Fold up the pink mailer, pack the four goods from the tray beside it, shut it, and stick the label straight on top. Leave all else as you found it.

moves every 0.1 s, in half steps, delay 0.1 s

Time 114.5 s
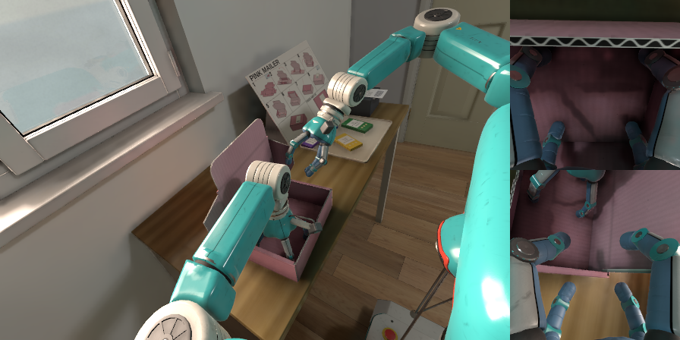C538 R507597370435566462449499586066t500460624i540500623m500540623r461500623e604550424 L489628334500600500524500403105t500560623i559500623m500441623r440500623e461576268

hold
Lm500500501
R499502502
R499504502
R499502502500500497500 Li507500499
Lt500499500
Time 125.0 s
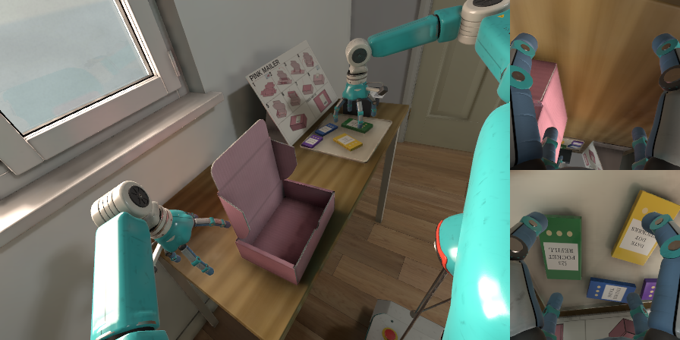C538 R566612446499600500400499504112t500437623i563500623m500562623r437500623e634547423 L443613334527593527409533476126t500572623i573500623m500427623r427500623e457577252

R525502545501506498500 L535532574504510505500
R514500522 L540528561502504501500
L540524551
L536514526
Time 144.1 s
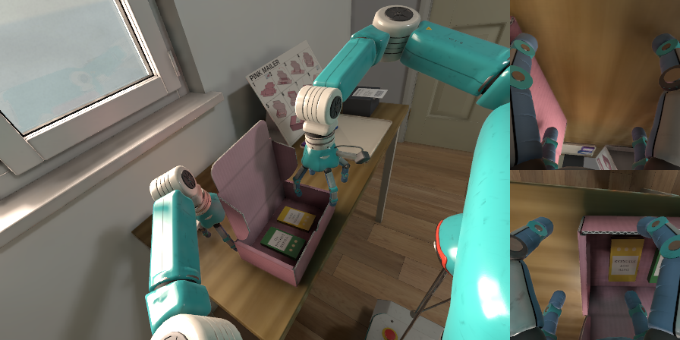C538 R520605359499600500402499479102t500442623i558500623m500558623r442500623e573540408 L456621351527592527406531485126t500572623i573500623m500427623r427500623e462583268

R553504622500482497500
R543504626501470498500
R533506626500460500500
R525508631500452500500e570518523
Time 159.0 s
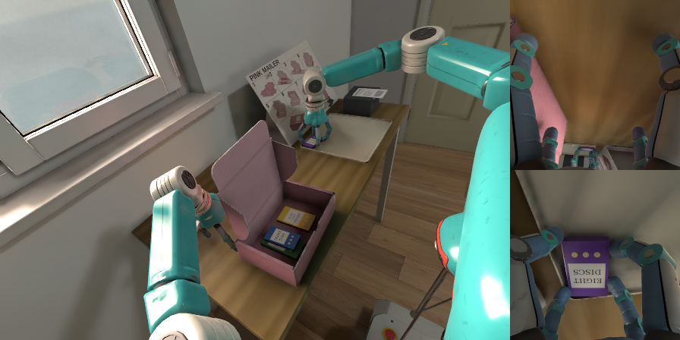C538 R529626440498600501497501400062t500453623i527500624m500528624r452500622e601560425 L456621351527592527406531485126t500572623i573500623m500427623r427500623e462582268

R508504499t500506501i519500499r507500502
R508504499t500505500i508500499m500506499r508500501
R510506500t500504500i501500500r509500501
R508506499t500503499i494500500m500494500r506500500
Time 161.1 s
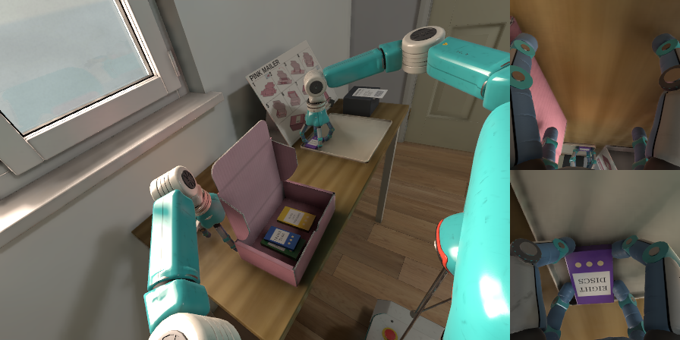C538 R531626440499600500497500400055t500466622i529500621m500534622r461500623e601560425 L456621351527592527406531485126t500572623i573500623m500427623r427500623e462582268

R502436494500504500500m498486496r517501496
R501422481500510500500m497486496r517501496
R499438446500532500500i494501498m497486496r517501496
R501462410500556500500i494501499m497486496r517501496e508472496
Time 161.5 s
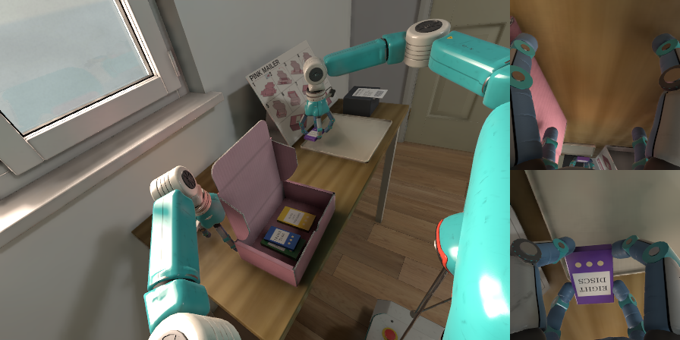C538 R531614438499600500494500400055t500466622i529500621m500534622r461500623e603555425 L456621351527592527406531485126t500572623i573500623m500427623r427500623e462582268

R502478391500568500500i494501499m496486496r517501496e502470494
R501484388500570500500i494501499m496486496r517501496
R501486388499570502500i494501498m496485496r517501496
R500488387499570502500i494501498m496485496r518501496
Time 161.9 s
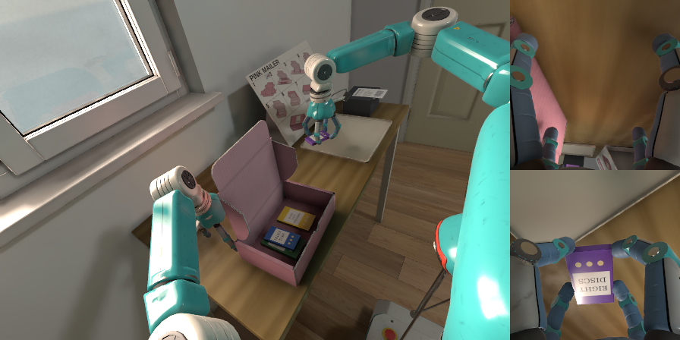C538 R531609416499600501449500414055t500466622i529500622m500534622r461500623e603549424 L456621351527592527406531485126t500572623i573500623m500427623r427500623e462582268

R498488386500570500500i494501498m496485496r518501496
R496488384500570500500i494501499m496485496r518501496e457474481
R489488381499564502500i495501499m496485496r518501496
R478488379497554500500i495501499m495485496r518501496
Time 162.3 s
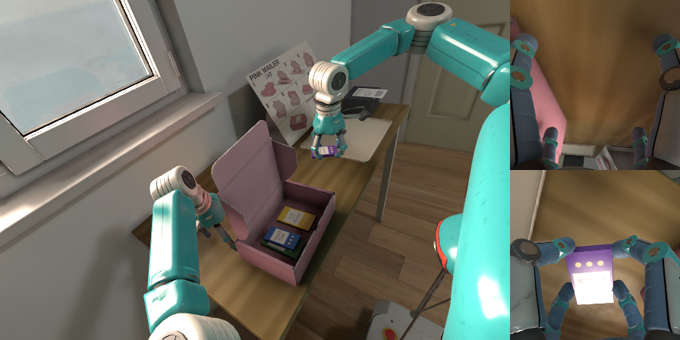C538 R531607391499600501413500451055t500466622i529500622m500534622r461500623e596544421 L456621351527592527406531485126t500572623i573500623m500427623r427500623e462582268

R462490377498536499500t500508498i495501499m495485496r518501496
R449492382500520500500i495501499m495485496r519501496
R438496387i495501499m495485496r519501496e401492432
R430498399i495501499m495485496r519501496e407494424
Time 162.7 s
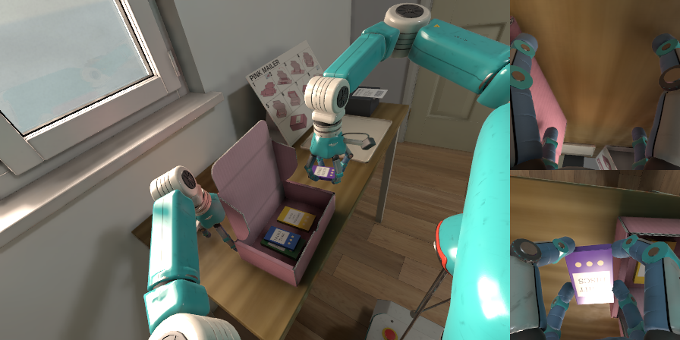C538 R523605364500600501403500477055t500466622i529500622m500534622r461500623e577542411 L456621351527592527406531485126t500572623i573500623m500427623r427500623e462582268

R419506438i495501499m495485496r518501496
R412520479i495501499m495485496r518501496
R439542503i495501499m495485496r518501496
R474560506i496501499m495485496r518501496
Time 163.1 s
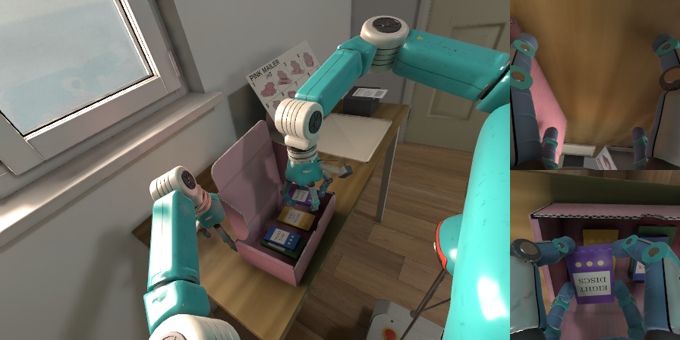C538 R505608350500600500402500478055t500466622i529500622m500534622r461500623e560544397 L456621351527592527406531485126t500572623i573500623m500427623r427500623e462582268

R492560504i496501499m494485496r518501496
R498550503i496501499m494485496r518501496
R499536502i496501499m494485496r518501496
R501526498i496501499m494485496r518501496
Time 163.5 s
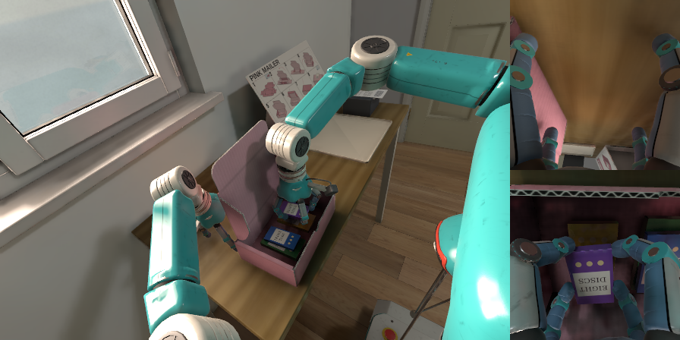C538 R501620351500600500402500478055t500466622i529500622m500534622r461500623e556552396 L456621351527592527406531485126t500572623i573500623m500427623r427500623e462582268

R503512500i496501499m494485495r518501495
R503502500i497501499m494485495r518501495
Ri497502499m494485495r518501495
Ri497502499m494486496r517502496
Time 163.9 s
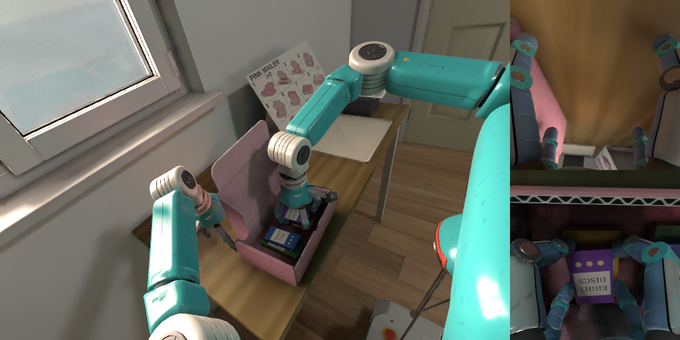C538 R501624351500600500402500478055t500466622i530500622m500534622r461500623e556554396 L456621351527592527406531485126t500572623i573500623m500427623r427500623e462582268

Rt500506498i497501499m497489497r513501497
Rt500502500i499500500m498496500r504500500 L505498496
Rt500499500i501500500m500501500r499500500 L509498494499500502500
Rt500498500i502500500m500502500r498500500 L509496494499502502500
R500496500t500497500i504500500m500503500r498500500 L511496495
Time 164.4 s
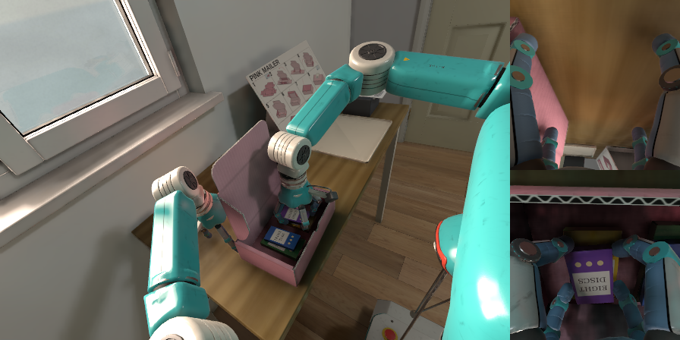C538 R501624351500600500402500478058t500464623i530500622m500536623r459500623e556554396 L457621350526593527406531485126t500572623i573500623m500427623r427500623e462582267

R500486500t500496500i505500500m500504500r497500500
R502472497t500490500i514500501m500511500r491500500e501478496
R509456494i513500501e507472500
R516442492500502503500i511500500m500507500r496500500e512466504
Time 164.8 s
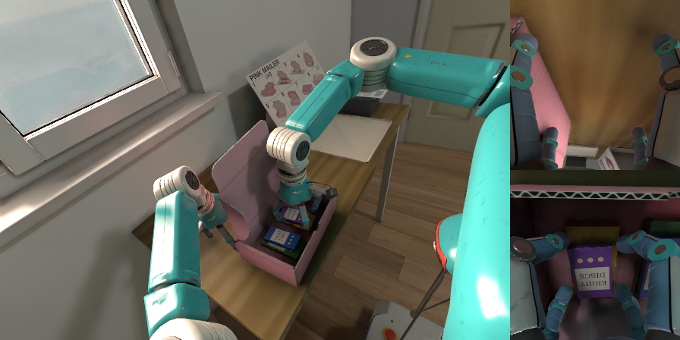C538 R501620351500600500402500478072t500457623i539500623m500543623r453500623e556552396 L458621350526593527406531485126t500572623i572500623m500427623r427500623e462582266

R530424489499502509500i506500500r501500500e527452514
R545408485499502519500
R564402489501500537500
R571404497505498552500
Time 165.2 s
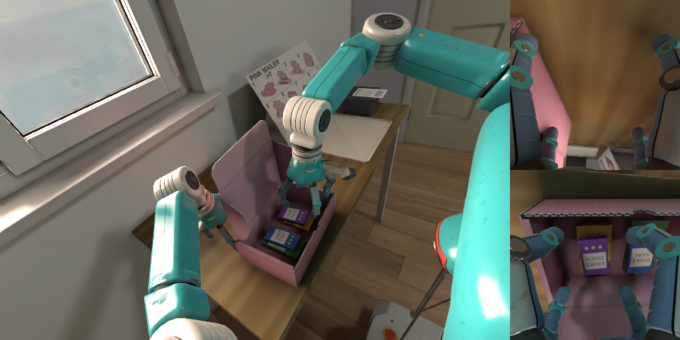C538 R509603348488599500403488479080t500453623i547500623m500547623r452500623e563541399 L458621350526593527406531486126t500572623i572500623m500427623r427500623e462582266

R557402506514494556500
R532400513524490556500
R503396510535494552500
R479398502541504546500e508434454
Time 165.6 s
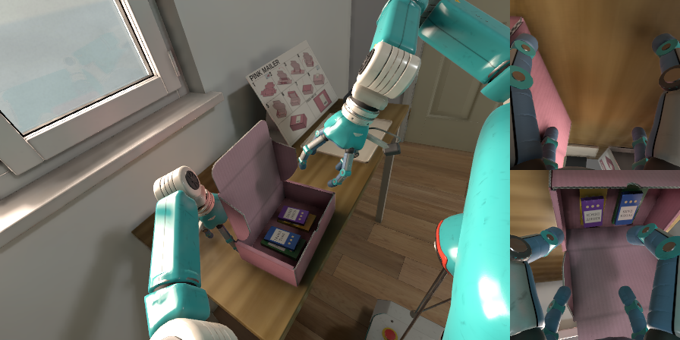C538 R518581351447584510417452470080t500453623i547500623m500547623r452500623e582527407 L458621350526593527406531486126t500572623i572500623m500428623r427500623e462582266

R461410489541514536500e477436429
R454426485537520527500e459448419
R460446487529518518500e462464429
R474464491519514511500
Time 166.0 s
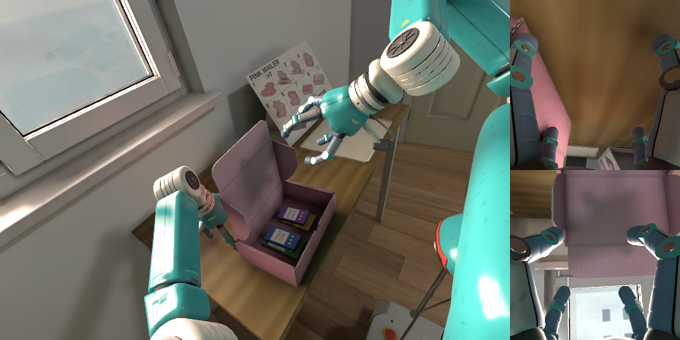C538 R509563350431562538427442463080t500453623i547500623m500547623r452500623e579514394 L458621350526593527406531486126t500572623i572500623m500428623r427500623e462582266

R488480496
R497494498
hold
hold
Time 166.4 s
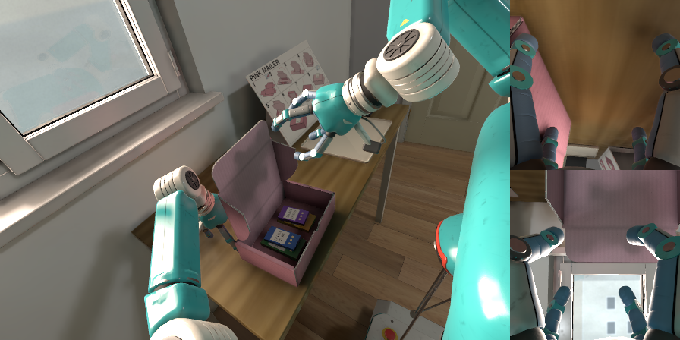C538 R506560349431557545428442463080t500453623i547500623m500547623r452500623e576511387 L458621350526593527406531486126t500572623i572500623m500428623r427500623e462582266

R485492507502500501500t500505500i496500500m500495500r504500500
R467484518t500512500i488500500m500488500r512500500
R446476528502500504500t500512500i488500500m500488500r512500500 L501498498
R430468536t500501500i496500500m500496500r505500500
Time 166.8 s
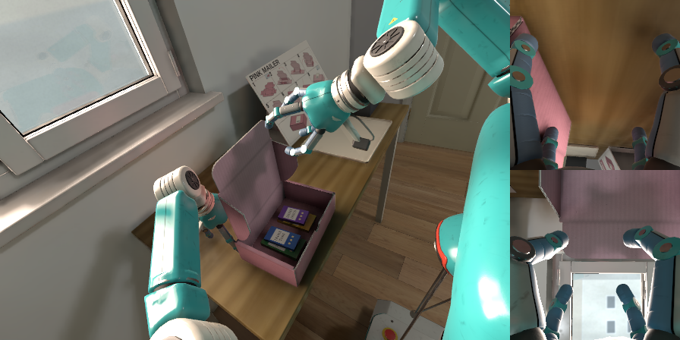C538 R499557353431556545428441462062t500463623i539500623m500538623r461500623e575513388 L458621350526593527406531486126t500572623i572500623m500428623r427500623e462582266

R420462544502498504500t500504499i494500499m500493499r507500499e487512501
R419464545504498505500t500503500i497500500m500497500r503500500
R436484535502500501500t500503500i496500500m500497500r504500500
R457506523500500497500t500506499i490500498m500491498r510500498
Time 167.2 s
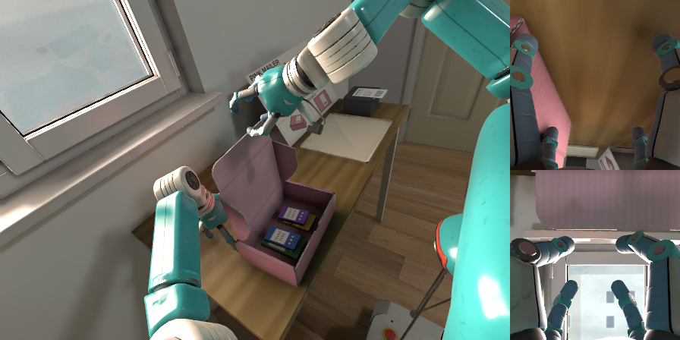C538 R483551361429554546430441461055t500466622i535500623m500534622r465500623e572515388 L458621350526593527406531485126t500572623i572500623m500428623r427500623e462582266

R474516513498500496500t500501500i498500500m500498500r502500500
R487520508495500497500t500505499i493500498m500492498r507500498
R504520498t500498501i503500501m500503501r497500501
R518516488
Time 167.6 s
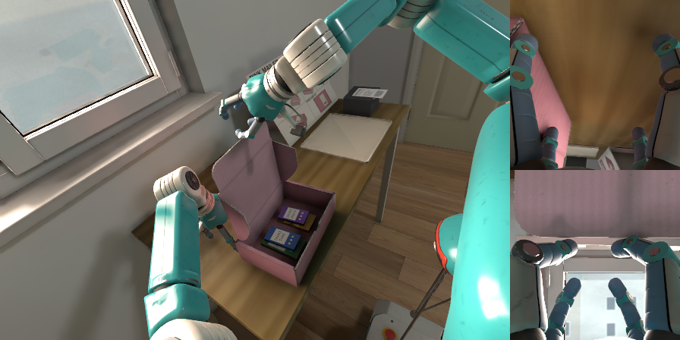C538 R478556364431557544428441463045t500470622i528500621m500528621r471500622e569519389 L458621350526593527406531486126t500572623i572500623m500428623r427500623e462582266

R531510480505500503500i506500502m500505502
R536512477507500507500i508500502e510488497
R538514478507500510500t500497501i509500502e509486494 Li501500500
R538516478509500511500i510500502r499500500
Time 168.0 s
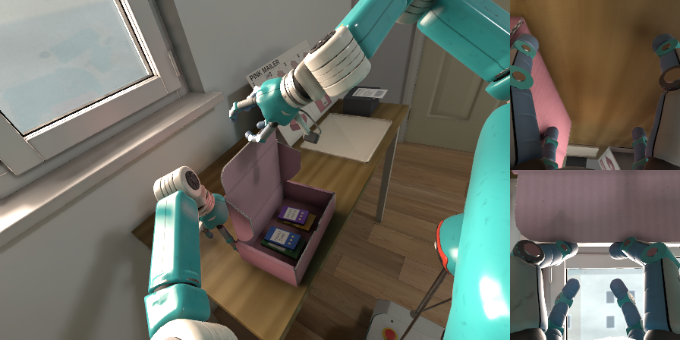C538 R484556360428552546431439461050t500469622i527500622m500533623r468500623e570517389 L458621350526593527406531486126t500572623i572500623m500428623r427500623e462582266

R534518480511500513500t500496501i511500502
R530520482511500513500t500495502i512500503
R526524484509500509500i513500503 Lt500501501i502500499
R525530486507500505500t500494502i514500503
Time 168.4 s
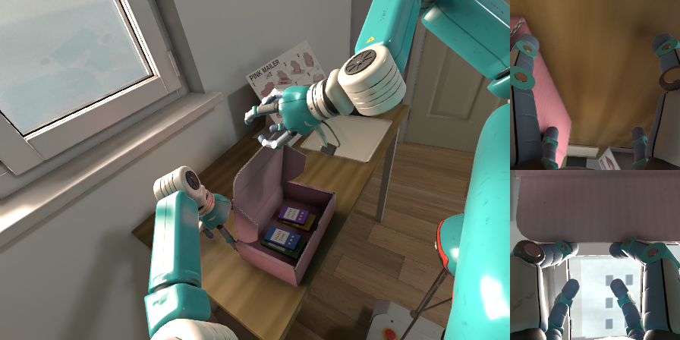C538 R491557355423541549438435456050t500469623i528500622m500533623r467500623e571515387 L458621350526593527406531486126t500572623i572500624m500428623r427500623e462582266

R520540490499500494500i515500502
R512550494491502481500t500493501i517500502 Lm500499500
R498550503482502470500i518500502 Li503500499
R487538508476500461500
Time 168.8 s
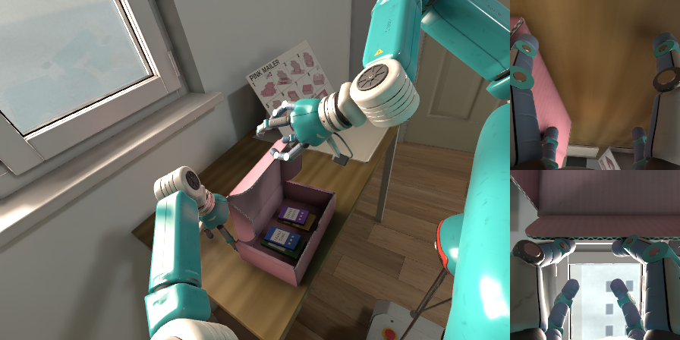C538 R494565353428552546431440461056t500464624i535500624m500533623r467500623e570517388 L458621350526593526406531486126t500573624i572500623m500427623r427500623e462582266

R481532513469500451500t500502499e493524520
R476530517463500444500t500504499
R473528517463500442500i505500501
R474530519463500442500i504500501
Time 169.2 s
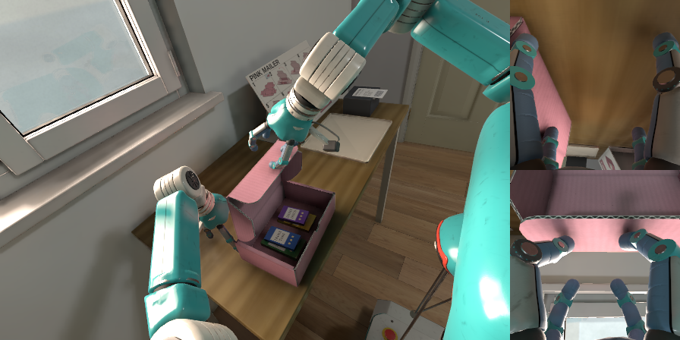C538 R491571356451582531413459472054t500466623i539500623m500533623r467500623e568521391 L458621350526593527406531486126t500573624i572500623m500427623r427500623e462582266

R482530512465500446500i502500501
R492530504470500452500i501500501
R511530491484500474500i500500501
R528528481500500497500i499500501
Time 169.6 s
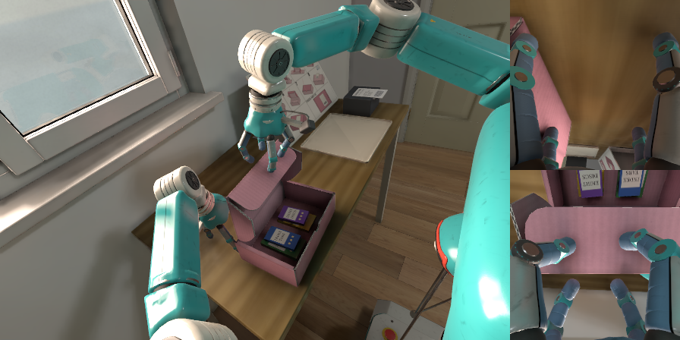C538 R488577357486599509403488479053t500467623i539500624m500533623r467500623e559531389 L458621350526593527406531486126t500573624i573500623m500427623r427500623e462582266

R544526472513500516500t500502500i496500499m500496499r504500500e527482521 Li502500499
R552526468522500531500t500506499i489500497m500490497r509500498
R553530467525500537500t500506499i488500497m500489497r510500498
R552536468523500536500t500505499i491500498m500491498r508500498 Li502500499
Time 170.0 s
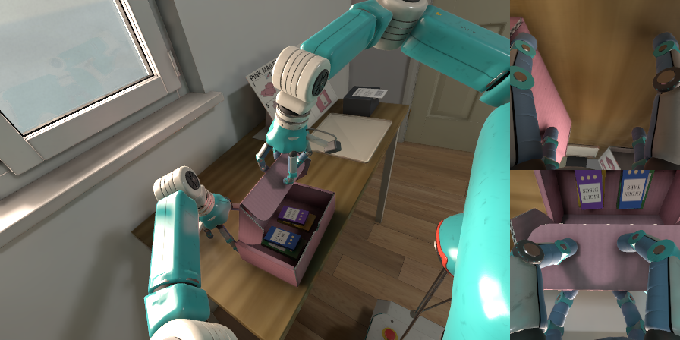C538 R497583351471594519406476476049t500469623i535500623m500531623r469500623e563529392 L458621350526593527406531486126t500573624i573500623m500427623r427500623e462582266

R543532474520500531500t500502499i497500499m500495499r504500499
R532528479514500522500t500499500i501500500m500497499r502500499 Li501500500
R518516488506500512500i502500501m500499500r501500500 Li500500499
R507504497502500504500t500498501i503500501r499500500 Li499500500
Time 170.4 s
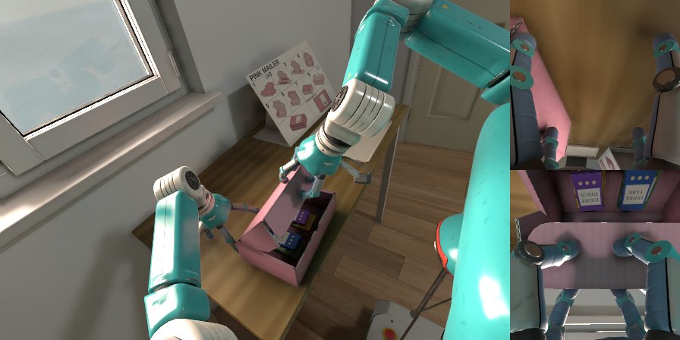C538 R504589347453583530413460472047t500470622i532500622m500530622r470500622e565525391 L458621350526593527406531486126t500573623i574500623m500427623r427500623e462582266

Ri503500501m500500501
Ri503500500r499500500
R503502500502500501500t500498500i503500500
R506510495505500506500m500500499r499500500
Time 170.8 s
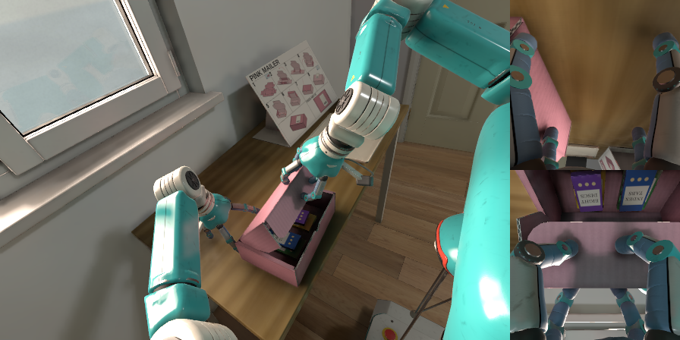C538 R505589347452582530413460472048t500470622i535500623m500531623r469500623e565525391 L458621350526593527406531486126t500573624i573500623m500427623r427500623e462582266

R514520490511500515500
R520534485519500526500t500498501
R524544483523500533500t500501501i497500500m500497500r503500500e463504449
R523548482522500535500t500503500i494500499m500494499r506500499
